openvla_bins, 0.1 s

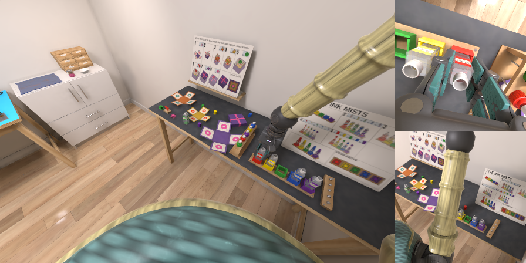R 320 105 655, 0 68 73, -78 -46 43, 29. Camera 623, 0 -69 -73

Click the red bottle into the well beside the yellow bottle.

128 130 130 128 128 128 1
